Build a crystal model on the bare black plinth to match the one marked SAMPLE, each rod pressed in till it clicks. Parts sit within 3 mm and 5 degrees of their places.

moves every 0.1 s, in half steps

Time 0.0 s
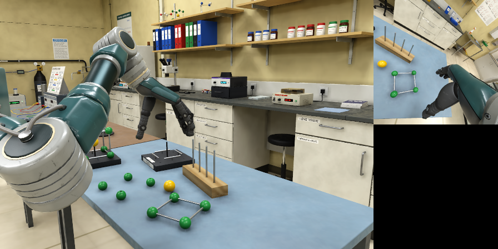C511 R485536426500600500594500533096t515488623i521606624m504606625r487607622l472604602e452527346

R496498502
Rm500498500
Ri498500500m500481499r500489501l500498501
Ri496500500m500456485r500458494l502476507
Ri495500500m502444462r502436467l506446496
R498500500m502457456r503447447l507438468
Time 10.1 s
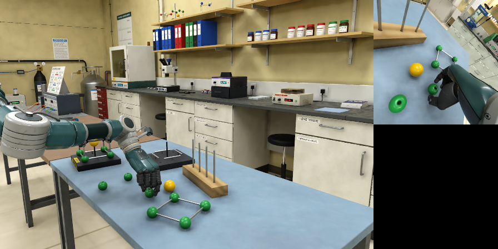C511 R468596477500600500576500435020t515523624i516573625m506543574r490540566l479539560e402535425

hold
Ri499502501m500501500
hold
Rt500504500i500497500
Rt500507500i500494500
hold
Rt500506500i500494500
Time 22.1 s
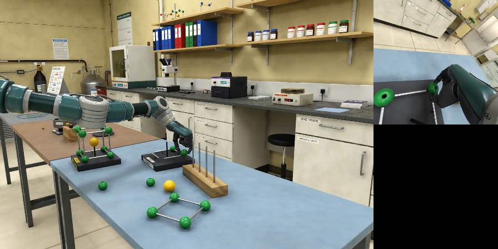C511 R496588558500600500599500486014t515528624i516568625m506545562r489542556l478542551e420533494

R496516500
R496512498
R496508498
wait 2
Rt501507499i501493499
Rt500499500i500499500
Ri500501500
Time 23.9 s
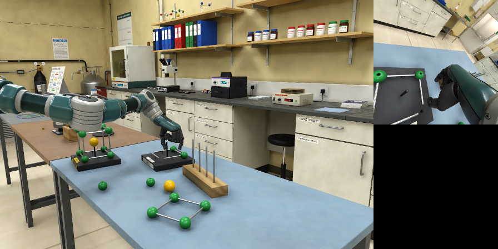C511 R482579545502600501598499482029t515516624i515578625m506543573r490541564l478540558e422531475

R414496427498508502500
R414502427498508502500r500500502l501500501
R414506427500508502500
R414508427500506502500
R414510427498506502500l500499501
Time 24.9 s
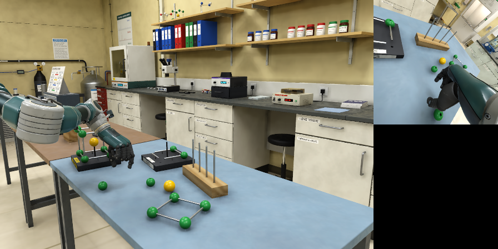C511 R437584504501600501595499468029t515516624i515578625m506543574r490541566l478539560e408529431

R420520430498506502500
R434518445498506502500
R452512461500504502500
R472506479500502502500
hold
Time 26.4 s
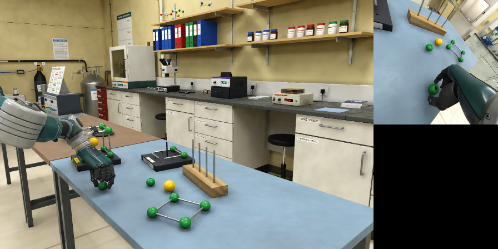C511 R425597493499600499593501464023t515520624i515574625m507544574r490540566l479539559e401528422

Rt500502500i500498500
Rt500504500i500496500
hold
Rt500503500i500496500
Rt500503500i500496500
Ri500496500
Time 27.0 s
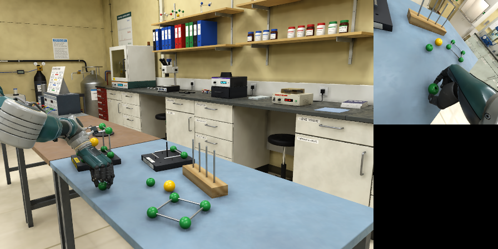C511 R425597493499600499593500464016t515525624i515568625m507544574r490540566l479539559e401528422

Rt500503500i500496500
Rt500502500
Rt501507499i501492498m500500498r500500498l500501498
Rt501513497i502487496m500500497r500500497l501500497
R496496502m500500497
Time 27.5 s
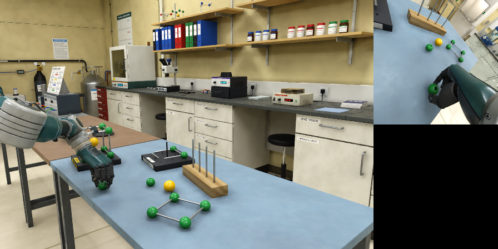C511 R425596493499600499593501464014t515526624i516566625m507544572r490540564l479539557e401528422

R499482506t501515496i502487496m500500497r500500497l501501497
R504468516500498500500m500500497r500500497l501501498
R514462539500496500500m500500497l500500498
R525462564500494500500m500500497r500500497l500500498
R535466583500494500500
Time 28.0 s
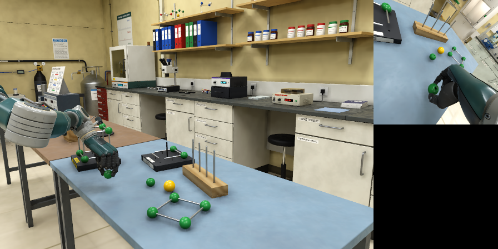C511 R429588503499600499594501467013t515526624i516566625m507544568r490540560l479540554e405530427

R540472592500492500500m500500497r500501497l500501498
R540478596500492498500
R540482596500492498500m500500497r500501498l500501498
R540486598502492498500
R540488596502492500500
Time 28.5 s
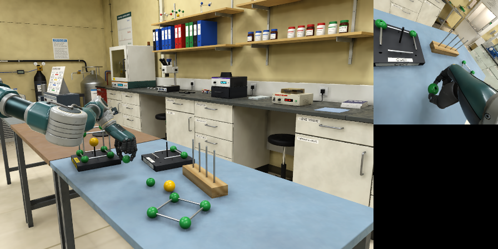C511 R441583529499600499597500474013t515526624i516566625m507544564r490541557l478541551e416535450

R540490596500492500500m500501498r500501499l500501499
R540492596500492498500
R540496598502492498500
R540498596502490498500
R540502594502490498500
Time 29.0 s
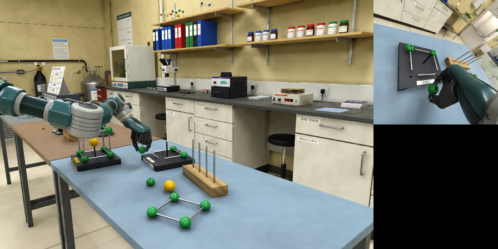C511 R453582556499600499598500482014t515526624i516566625m507545562r490542556l478542551e421536475

R538506591502492498500
R529512569
R519514546500496498500
R508510521
R501504506
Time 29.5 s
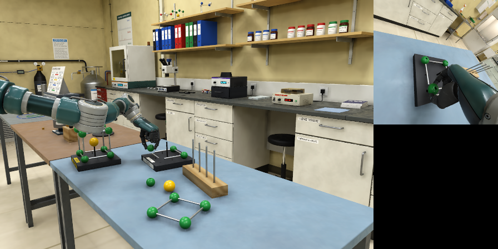C511 R459585570500600499599500486014t515526624i516566625m507545562r490542556l478542551e420536490

hold
hold
R498510500502500500500
R498520500
R498522500502500500500
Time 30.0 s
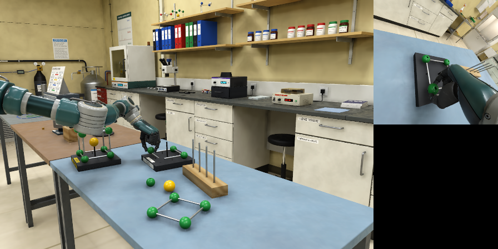C511 R459587570500600500599500486014t515526624i516566625m507545562r490542556l478542551e420537490

R496516502
R496512500
R498508500
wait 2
Rt501511498i501490498r500501499
R496502500500498500500t500504499i500497499r500501500
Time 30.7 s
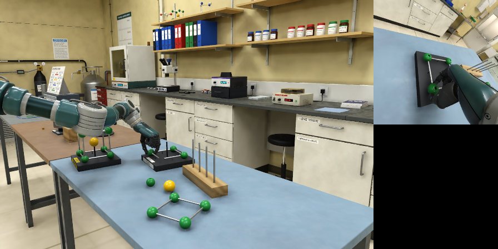C511 R459590570500600501599500486014t515526624i516566625m507545562r490542556l478542551e420538490

Rt500499500i500501500r500499500
Ri500501500r500499500
Rt500498500i500501500
R498496500t500497500i500502500
R498474498t500494500i500506500m500499502r500500502l500499501
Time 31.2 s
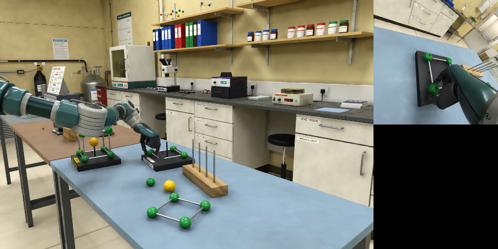C511 R459591570500600501599500487018t515524624i516569625m507545562r490542556l478542551e420538490

R497454492500502498500t500492500i500508500m500499506r500500504
R499450474i500507500r500499503l501498505
R503454453m500500506r500499506l500499504
R506468425m500500506r499500504l501498506
R506480405500502502500m500500505r499500504
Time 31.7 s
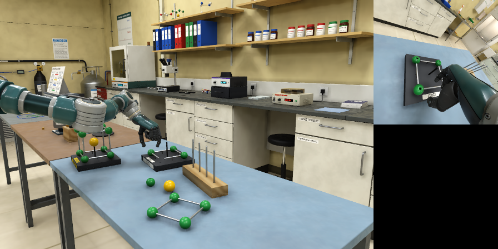C511 R460580560501600501599499486029t515516624i516577625m507544570r490541562l478540556e422533479

R507492395m499500504l501499504
R507502393498502500500r500500502
R505510391498504500500r500500502
R507512393
R507516393r500499501
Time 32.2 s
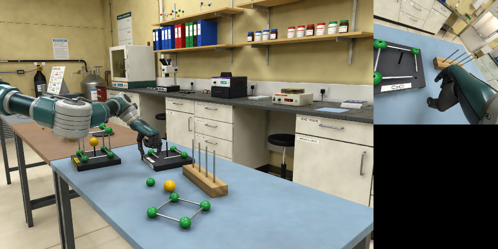C511 R463581530500600501599500483029t515516624i516577625m506544574r490541566l479539560e418531452

R507518393498502500500
R507520393
R508522399500502500500
R505518417500502500500
R502512441
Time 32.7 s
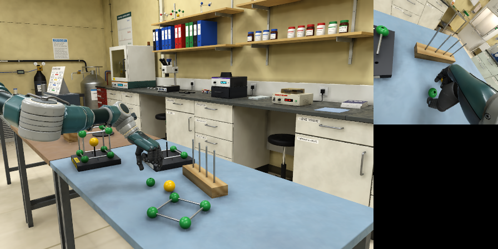C511 R466587503500600500598500482029t515516624i516577625m506544574r490540566l479539560e408527431

R501506472
R499502492
hold
hold
R498520498500502500500t500503500i500498500
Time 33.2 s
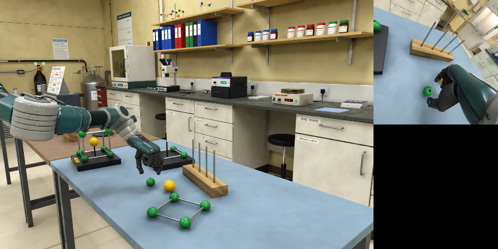C511 R466588499500600500598500482029t515516624i516577625m506544574r490540566l479539560e407526428

R498540498
R498544500t500508499i500493499m500500498r500500498l500501498
R498530502t500501500i499500500m501500500r500501500l500501500
R496516502t500505500i500495500m500500499r500500499l500500499
Rt500498501i500502501m500500501r500500501l500500501
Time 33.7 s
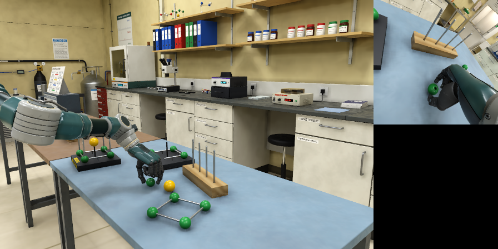C511 R466597499499600500598501481023t515521624i515574625m506544573r490541566l479539559e407529429

Rm500500501
Ri500502500
Rt500503500i500497500
Rt500505500i500495500
Rt500505500
Rt500505500i500495500
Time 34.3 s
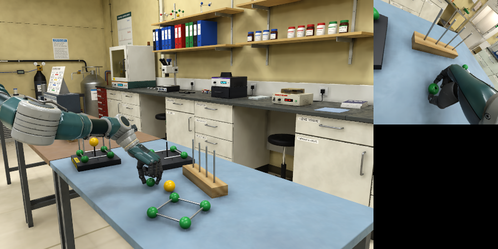C511 R466597499500600500598501481017t515524624i516570626m506544574r490540566l478539559e407529429

Rt500504500i500495500
Rt500504500i500494500
Rt500503499i500496499
Rt501508498i501492498m500500498r500500498l500500499
Rt501514496i501487496m500500497r500500497l501500497
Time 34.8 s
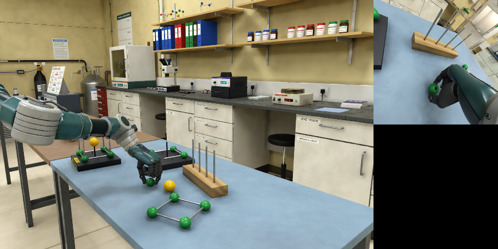C511 R466597499500600500598501481014t515526624i516567626m506544573r490540565l478539559e407529429

Rt501515496i501487496
R498496500t501515496i502486496m500500497r500500497
R499482506i502486496m500500497r500500497l501500498
R500468516500502500500m500500497l500500498
R502462542500504500500m500500497r500500497l500500498
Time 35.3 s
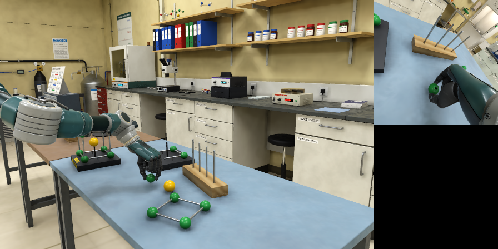C511 R466592501499600500598501480013t515527624i515566625m507544569r490540561l479540555e408528430

R505462568500504500500m500500497l500500498
R507464590500506500500m500500497r500501497l500501498
R508470598498508500500
R509476602498508500500m500500497r500501498l500501498
R508480600500508498500
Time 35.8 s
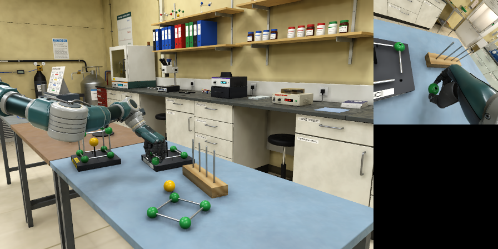C511 R469585526499600500597501474013t515527624i515566625m507544564r490541558l478541552e417532451

R508486598500508498500
R508494592500506500500m500501499r500501499l500501499
R505504570500504500500
R503512544500504498500
R500510520r499501499
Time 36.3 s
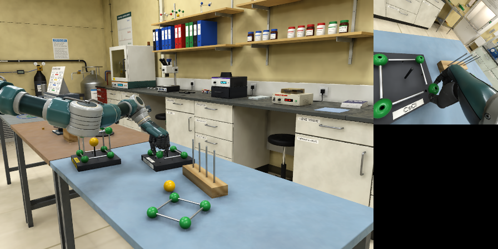C511 R471585545500600499595500469014t515527624i515566625m507545563r490542556l478542551e421534472

hold
hold
hold
R498508502502500500500
R498516504502498500500
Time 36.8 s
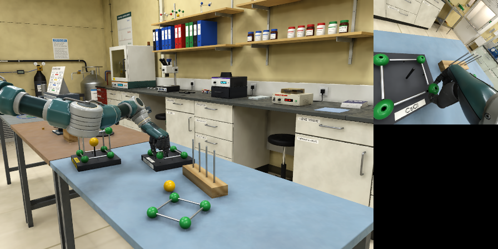C511 R471587545500600500595500469014t515527624i515566625m507545563r490542556l478542551e421535473

R496520502
R496518500
R498512500
R498506502
hold
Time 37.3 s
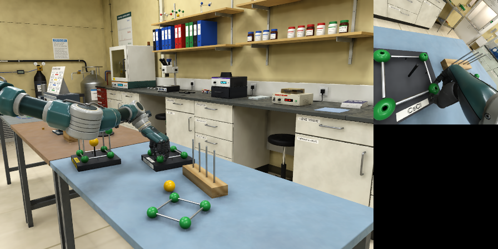C511 R471591546500600500595500470014t515527624i515566625m507545563r490542556l478542551e421537473

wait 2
Rt500508498i501493498
Rt499500500i500499500
Rt500499500i500501500
Rt500498500i500501500
Rt500498500i500502500
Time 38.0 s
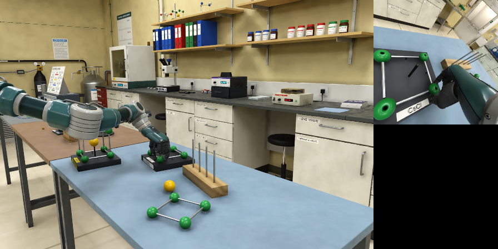C511 R471590546500600500595500470016t514525624i515568625m507545563r490542556l478542551e421537473

R498496500t500497500i500503500
R498480500t500492500i500508500m500499504r500500503l501498502
R498462498t500487500i500513500m500499506r500499504l501498503
R497458492r501497504l501498506
R500468478m500500506r500500504
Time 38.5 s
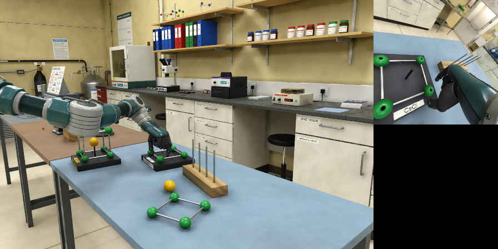C511 R471584544500600500595500470035t514512624i515582625m507544568r490540560l479539555e421534472

R507478453500498500500t501498500m500500506r500500504l500499503
R513486430500496500500r500500504l500500502
R515494412500494500500r500499503l500500502
R514498404500494500500r500500502
R516500402500494500500r500500502
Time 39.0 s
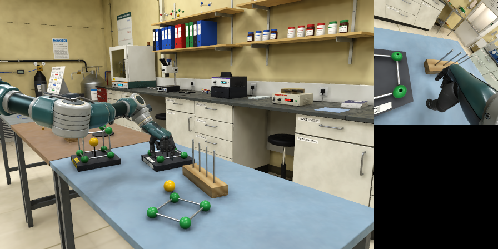C511 R476582523500600501597500474037t515511624i515582625m507544574r490540565l478539559e419531454

R516504404500494500500
R516506404500494500500
R516506404498494500500
R516508406498494500500
R515508410500494500500
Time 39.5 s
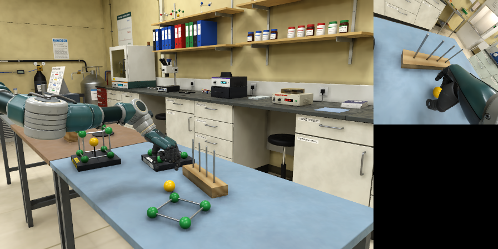C511 R481584497499600500598501480037t515511624i515582625m507544574r490540566l478539559e411527434

R512506426
R507504447500498500500
R501502474
R499500492
hold
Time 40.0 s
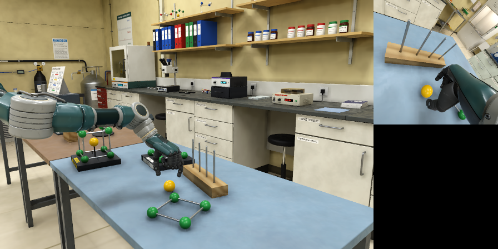C511 R483585487499600500598501481037t515511624i515582625m507544574r490540566l478539559e406525427

hold
R498526502500500498500t500503500i500497500
R498550502
R498550502t500507500i501493500m500500499r500500498l501500499
R498532500t499500500i501499500m500500501r500499500l500500501
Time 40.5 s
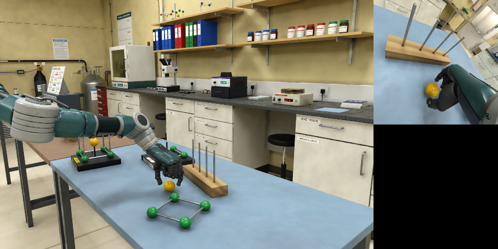C511 R484594487500600500598500481030t515516624i515578625m507544573r490540565l479539559e407527428

R496516500t500505500i501494500m499500500r500500499l501500500
Rt500499500i500501500r500500501l500500501
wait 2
Rt500503500i499497500
Rt500505500i500495500
Rt500505500i500495500
